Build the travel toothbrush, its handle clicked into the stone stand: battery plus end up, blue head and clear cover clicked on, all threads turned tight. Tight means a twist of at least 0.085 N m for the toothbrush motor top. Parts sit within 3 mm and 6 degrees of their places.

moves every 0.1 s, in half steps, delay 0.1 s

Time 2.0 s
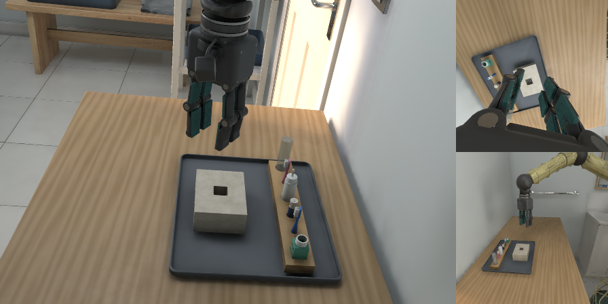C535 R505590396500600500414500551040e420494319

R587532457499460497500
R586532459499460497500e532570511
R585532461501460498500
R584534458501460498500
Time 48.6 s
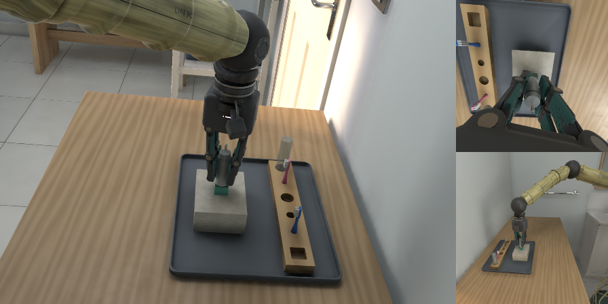C535 R510617410500600500402500520021e432516330

hold
R499500502500524500500
R499500502500550500500
R500500500500572500500e498482514
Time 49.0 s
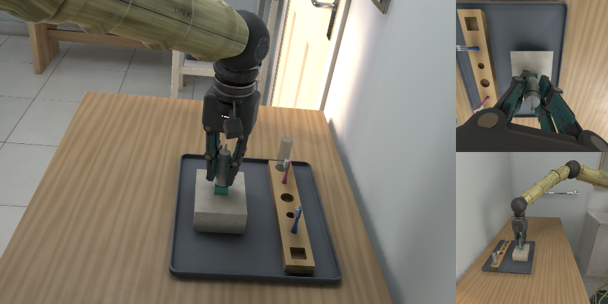C535 R510617410500600500405500531021e432516330

R500500500500588500500
R498500499499600502500e494472526
R499500502497606501500
R499500502497610501500e492470536
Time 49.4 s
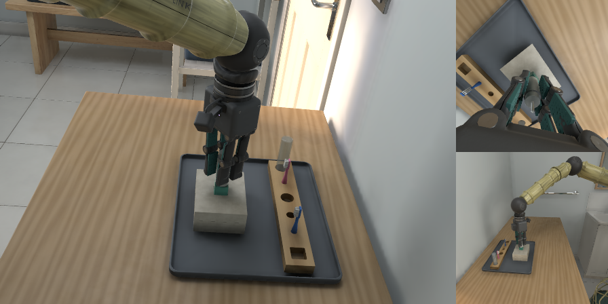C535 R510617410500600501446499584021e431510334

R500500500498612499500
R500500500500612500500e489468537
R500500500499612502500
R500500500497612501500e487468545
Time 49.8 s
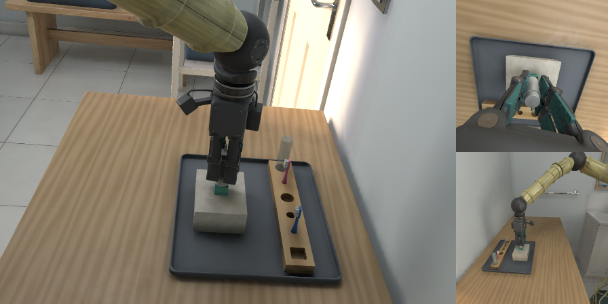C535 R510617410500600501526499597021e428503342

R500500500498612499500
R500500500498610499500e485470550
R500498500497608501500
R500498500499602502500e485478550
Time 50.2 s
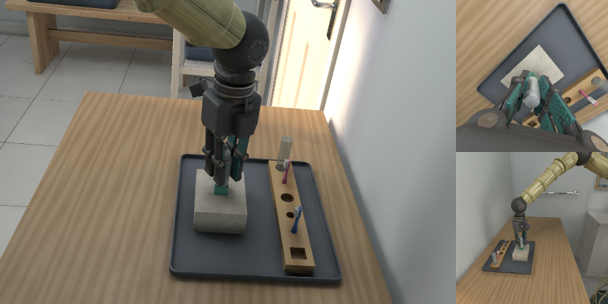C535 R509617410500600500589500545021e426497352

R500498500500590500500
R500498500498576499500e488486539
R500498500498560499500
R500498500498546499500
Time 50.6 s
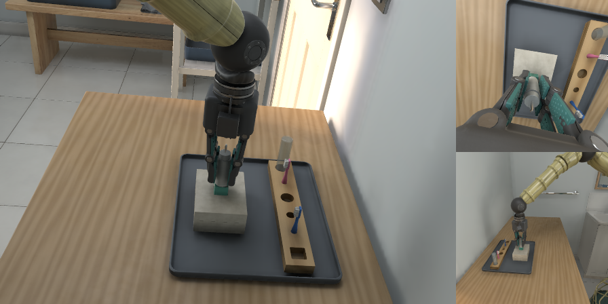C535 R509617411500600500599500483021e423493362

R500498500500536500500
R500498500500528500500
R500498500500520500500
R500498500498512499500
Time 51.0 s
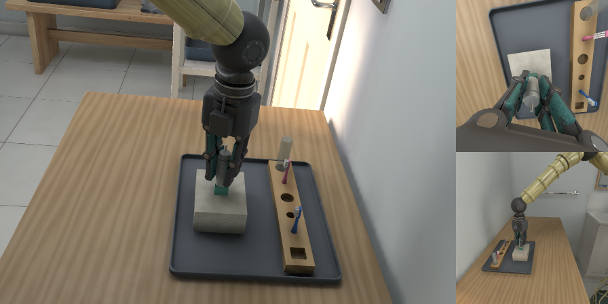C535 R509617411500600500591500460021e421492367

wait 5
R500496500
hold
hold
R500496500500510500500
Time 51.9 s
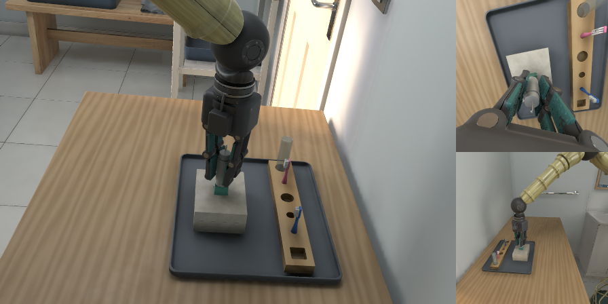C535 R509617411500600500590500456021e421491368

R500496500500520500500
R500496500500524500500e497496505
R501498498500522500500
R501498498501514498500
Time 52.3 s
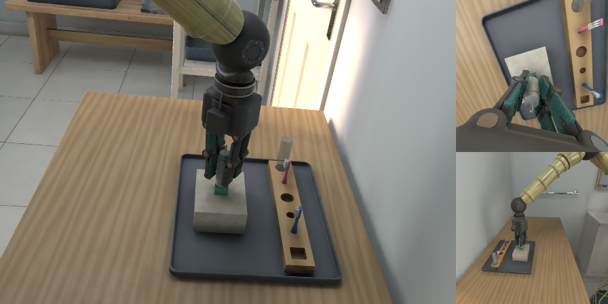C535 R509617411500600500585500447021e420491370

hold
hold
R500498500500502500512
hold
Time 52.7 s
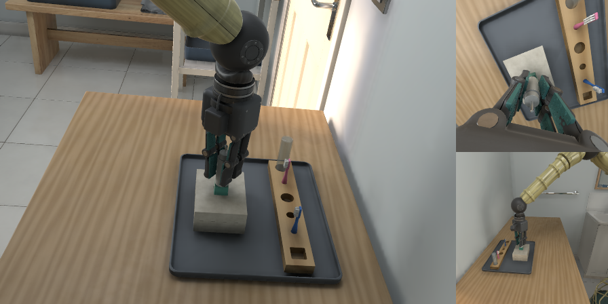C535 R509617411500600500581500442021e420491370

hold
hold
R500500500500496500500
R500500500500486500500
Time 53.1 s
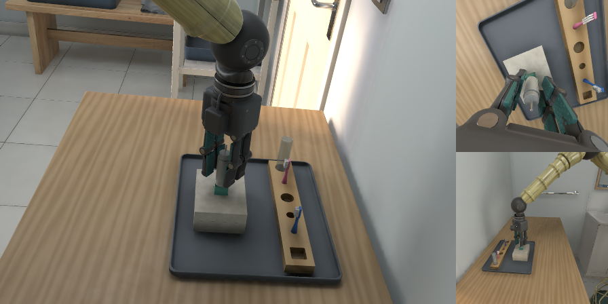C535 R509617411500600500581500441033e420491370

R500500500500472500500
R498500499500458500500
R498500499500448500500
R499500502500444500500e511510468
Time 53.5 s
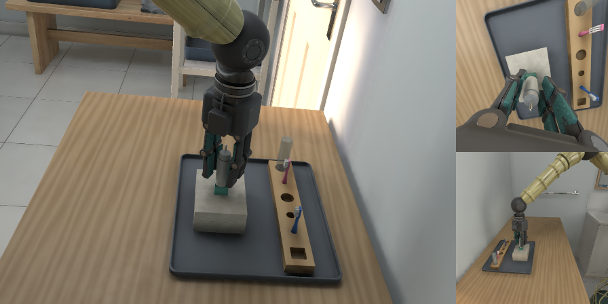C535 R510617410500600500591500458033e421491367

R500500500500446500500
R500500500500452500500
R499500502500460500500
R500498500500472500500
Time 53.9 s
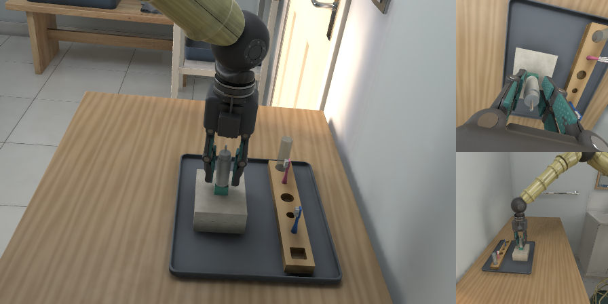C535 R509617410500600500600500497033e423493361

R500500500500482500486
R500500500500488500500
R499500502500494500500
R500498500500498500495
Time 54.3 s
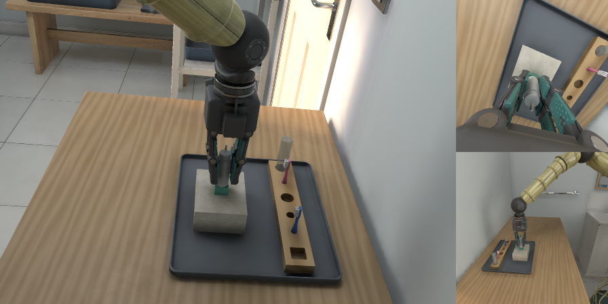C535 R509617410500600500599500513021e423494359

hold
hold
R500498500500510500500e501502498
R500498500500520500500
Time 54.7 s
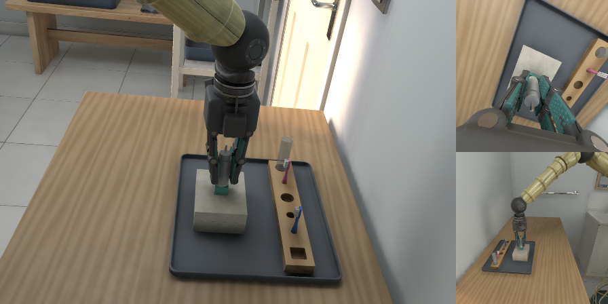C535 R509617411500600500599500514021e423494359

R500498500500524500500
R500498500500524500500
R500500500500494500500
hold
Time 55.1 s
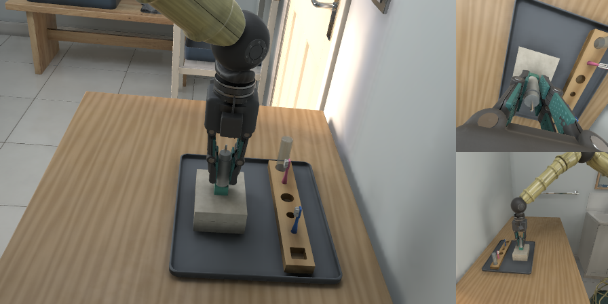C535 R509617411500600500600500499021e423493360

hold
hold
hold
R500500500500506500500
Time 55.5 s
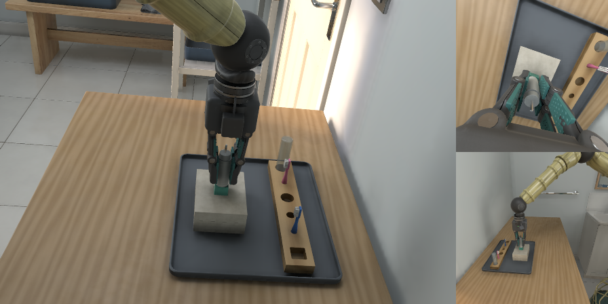C535 R509617411500600500600500506021e423494360

R500500500500514500500
R500500500500518500500
R500500500500516500500
hold
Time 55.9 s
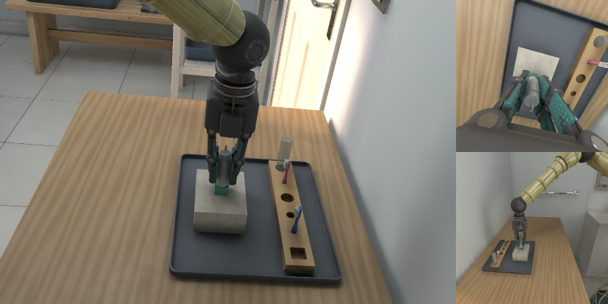C535 R509617411500600501600500498021e423493361

hold
hold
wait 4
R500500500498506499500
R500500500498510499500
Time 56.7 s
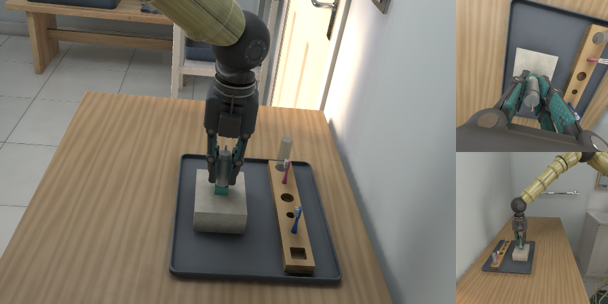C535 R509617411500600501600500495021e423493362

hold
hold
R500500500500502500517
hold
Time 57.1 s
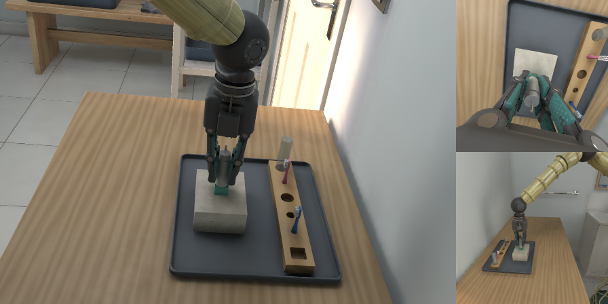C535 R509617411500600500600500491021e422493363

R500500500500500500500
hold
hold
R499494502500496500500
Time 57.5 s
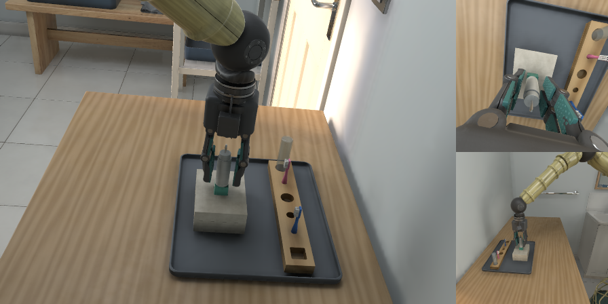C535 R510617410500600500600500491038e422493363

R499486502500490500500e500496487
R500468500500476500500
R501450498500464500500
R500430500500448500500
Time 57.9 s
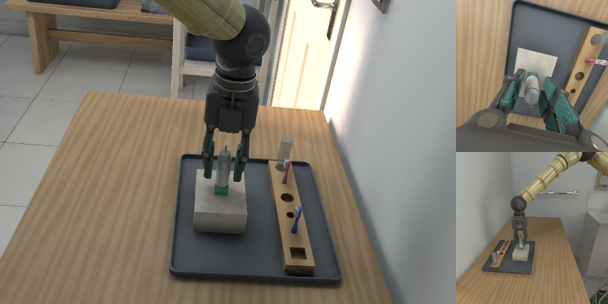C535 R509614411500600500600500500038e422492360

R505420498500436500500
R530436488500428500500e505508452
R556464476500424500485e525544452
R576498465501422503500
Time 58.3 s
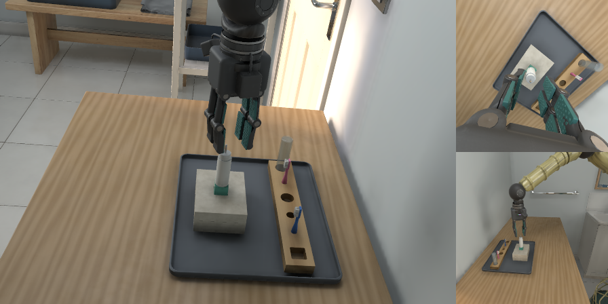C535 R512598410501600500590500544038e421488353

R584522463502424501500
R583540464500424500500
R581550465500424500500
R575552469501428498500
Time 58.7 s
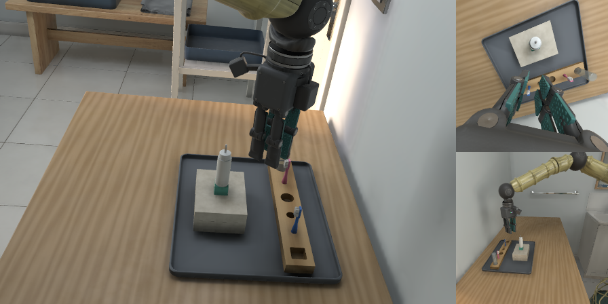C535 R529601402500600500552500586023e430506347

R564548473501438498500
R547534480499452497500
R535526488499466497500
R521516492499480497500
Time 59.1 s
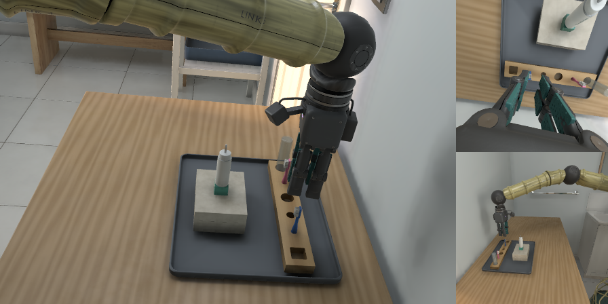C535 R543610396499600500507500600023e436526350

R512510497501490498500
R504502500500496500500
hold
hold
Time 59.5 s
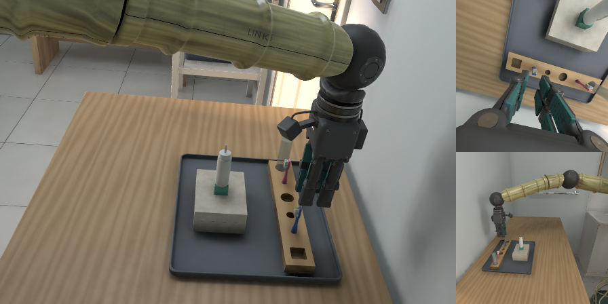C535 R546612395500600500497500600023e437531352

hold
hold
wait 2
R500506500
R500514500
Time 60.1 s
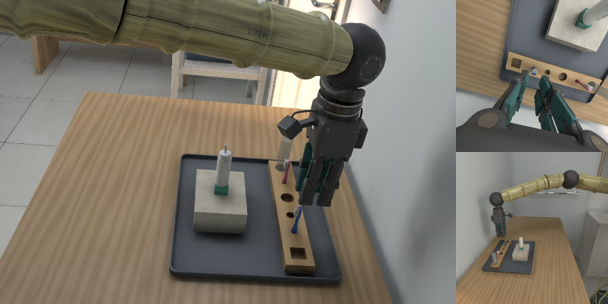C535 R546612395500600500497500600023e437531352

R499528502e503518495
R499540502
R497542501
R500534500
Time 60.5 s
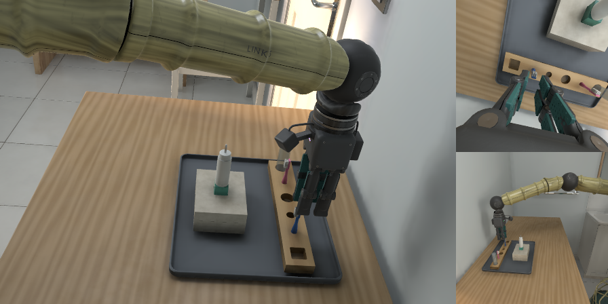C535 R546619395499600500497500600023e437534352

R500518500
R497510501
R498504499
R500502500
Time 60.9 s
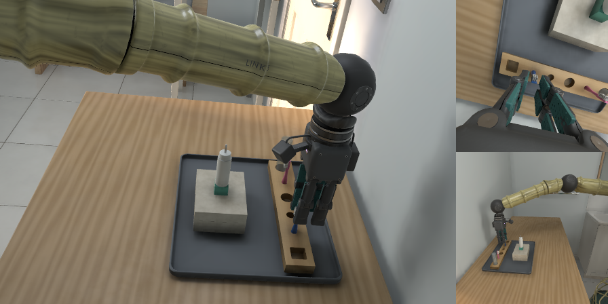C535 R546623395500600500497500600023e438537352

R500500500501500498477
hold
R500498500
hold
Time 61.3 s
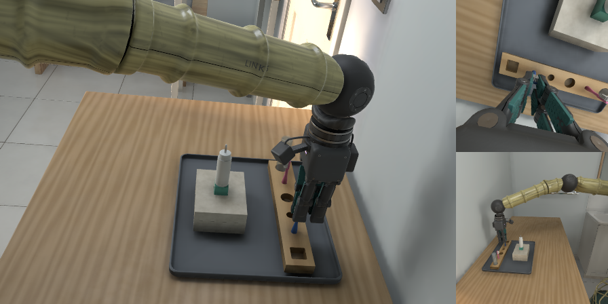C535 R546623395500600500497500600009e438537351

hold
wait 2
R500490500
R500480500
R498456499
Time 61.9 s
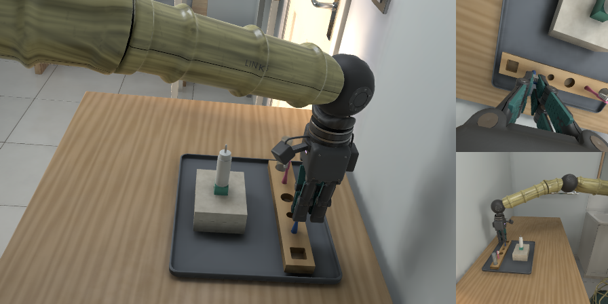C535 R546623395500600500497500600009e438536351

R496434500
R487412500
R471406501499500502500e483426474
R460404505e476418466
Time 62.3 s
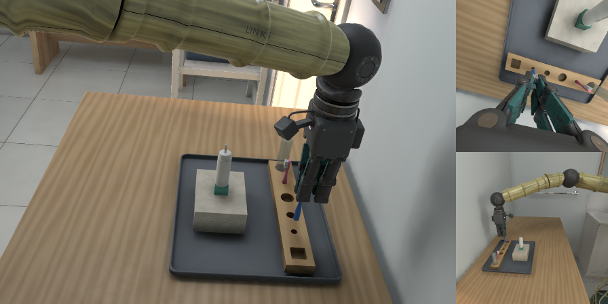C535 R545610395501600500497500600009e436527350

R449414513e474416470
R437428530e469414476
R424444543e468420483
R420462548e468430487
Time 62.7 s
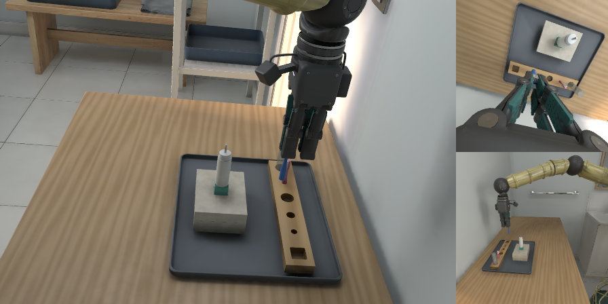C535 R534591398501600500497500600009e430508343

R422476547e471440491
R434490542
R450498531
R471502519
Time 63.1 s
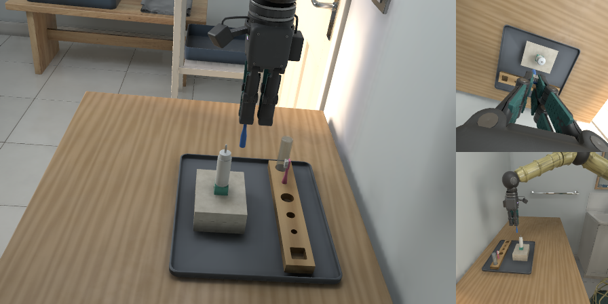C535 R518585408501600500497500600009e424494341

R486502511
R496502505
hold
hold
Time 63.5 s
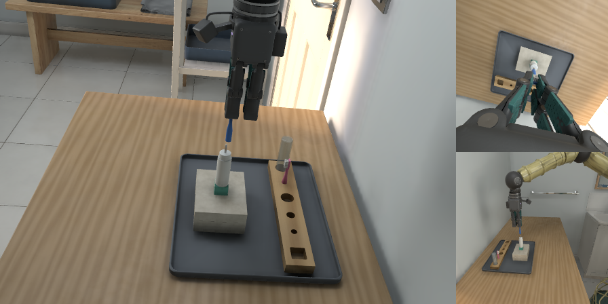C535 R514586411500600500497500600009e423492341

hold
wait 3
R497502501
R496506500
R497508501
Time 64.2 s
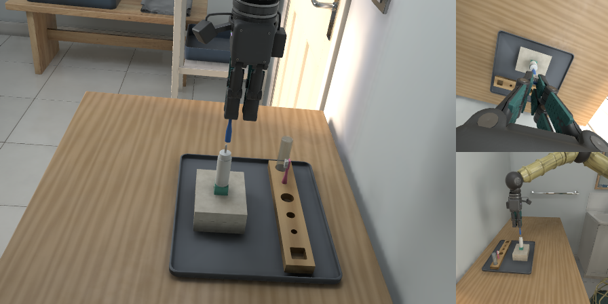C535 R513586411500600500497500600009e423492341

R497510501
R497512501
R499512502
R500508500
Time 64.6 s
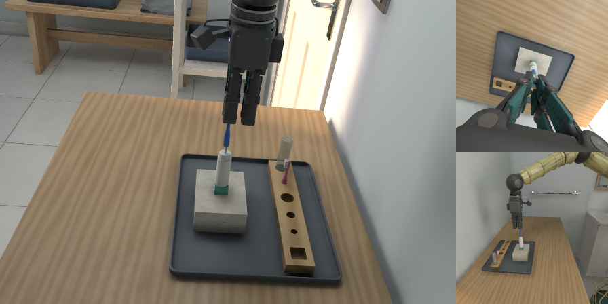C535 R513589411500600500497500600009e423492341

hold
hold
R500506500
R500512500
R499518502
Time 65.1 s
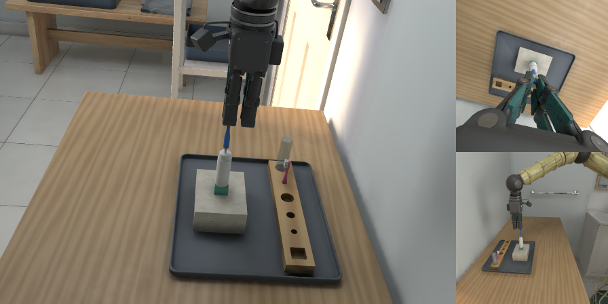C535 R513589411500600500497500600009e423493342

R499524502
R500528500
R500530500e507516494
R500532500
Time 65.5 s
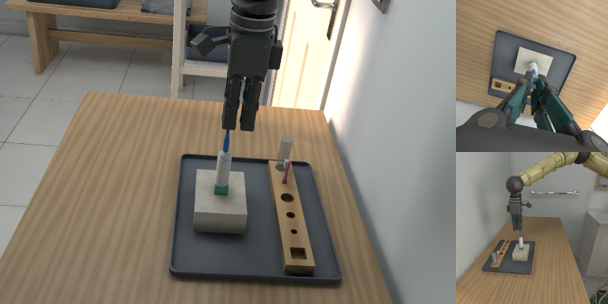C535 R513591411500600500497500600009e424494342

R500532500
hold
hold
R499520502
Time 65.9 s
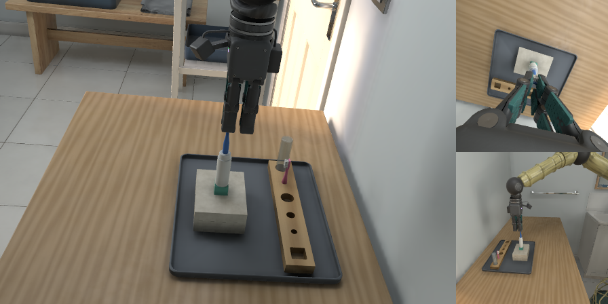C535 R513592411500600500497500600009e424495342

R500516500
R499508502
R499500502
R500496500
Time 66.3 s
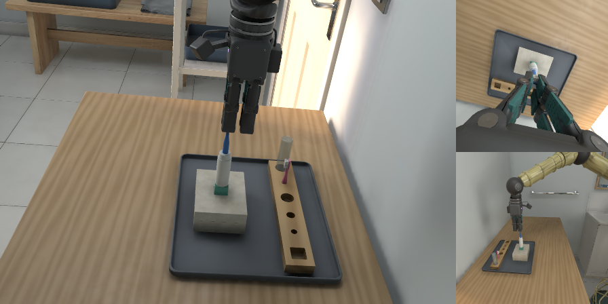C535 R513592411500600500497500600009e424495342

R500494500
hold
hold
R500498500
hold
hold
hold
R500500500
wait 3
R500500500500500500514
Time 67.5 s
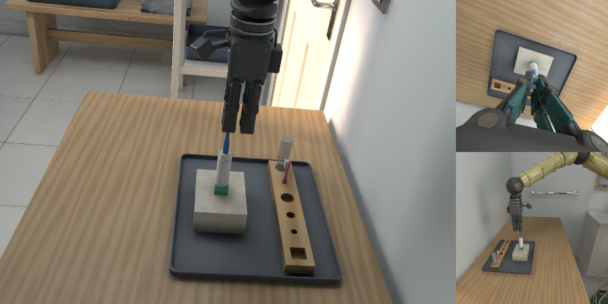C535 R513592411500600500497500600009e424494342

hold
hold
hold
R499498502
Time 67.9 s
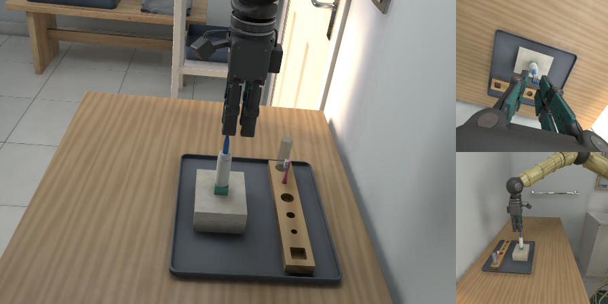C535 R513592411500600500497500600023e424494341

R499490502
R499482502
R499468502
R499460502
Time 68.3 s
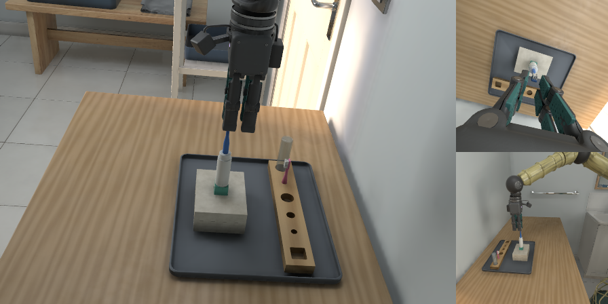C535 R513590411500600500497500600023e423493342

R500462500
R500468500
R500480500
R500490500
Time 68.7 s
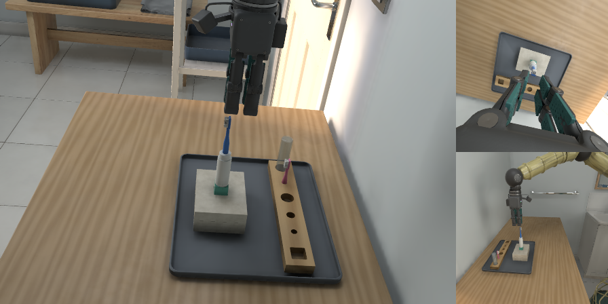C535 R513582411500600500497500600023e422490342

hold
hold
hold
B504500506
B515500521
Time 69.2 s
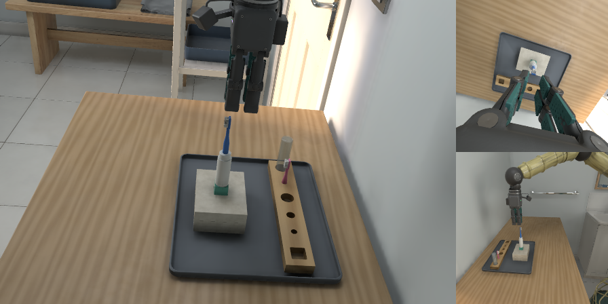C535 R513582411500600500497500600023e421489342

R503502504 B525501536
B529501541
R502504505 B524501533
B513500517
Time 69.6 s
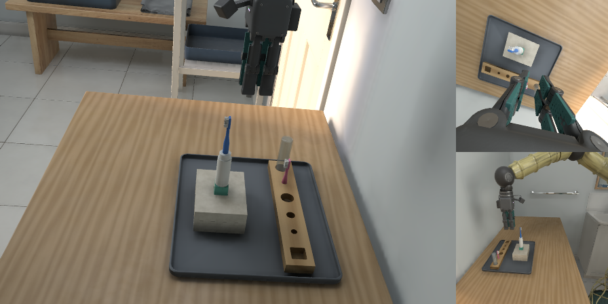C535 R521582429500600500488500599023e436489352

R492492494
hold
hold
hold
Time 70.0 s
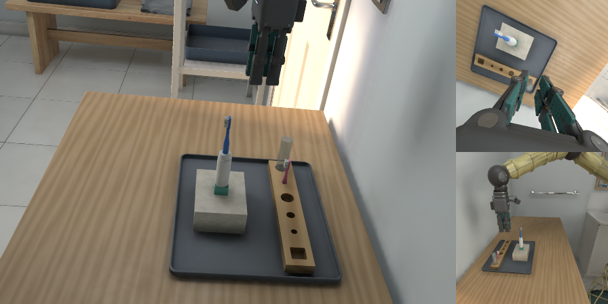C535 R523581435500600500485500599023e440489356

hold
hold
hold
hold
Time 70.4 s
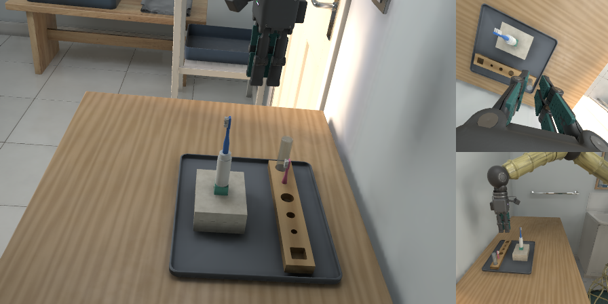C535 R523581435500600500485500599023e440489356

R504504502500494500515
R505508503500488500500
R509518504500474500500
R517530506500460500500
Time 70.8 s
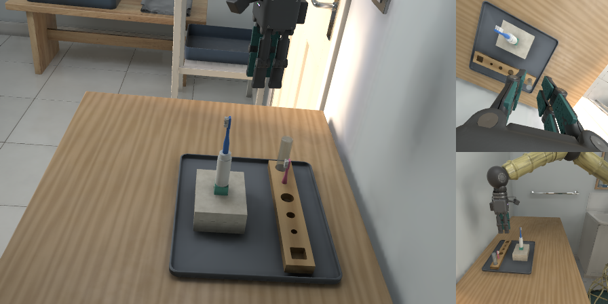C535 R524582435500600500481500598039e441490356

R524542509500446500500
R529550509500434500500e530562501
R532556513501426498500e532570502
R534558512503424499500
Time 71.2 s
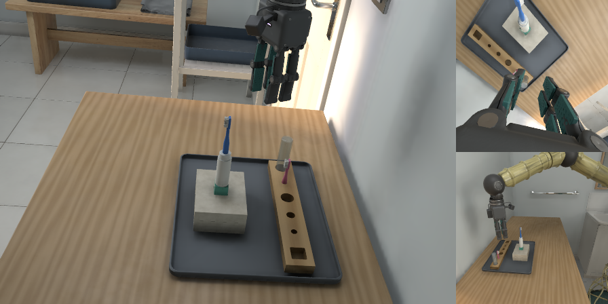C535 R528590437500600499445500584038e446501357

R532556513502424501500
R532554513501424498500
R530552512501430498500
R527548508501436498500e516562512
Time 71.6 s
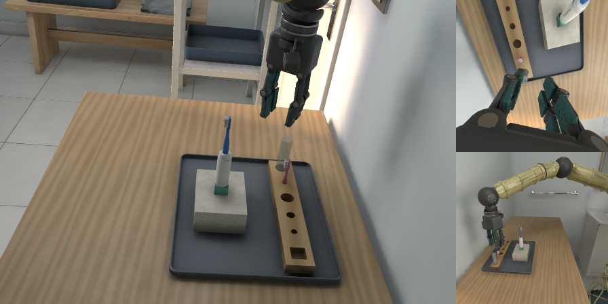C535 R536603440499600500409499540038e452516360

R522538506501448498500
R515526505501462498500
R509514504501478498500
R505506503500490500500
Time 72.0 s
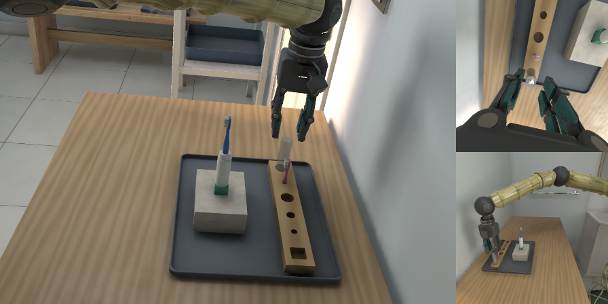C535 R541611441500600500400500502038e454526363

R502502501500496500500
hold
hold
hold
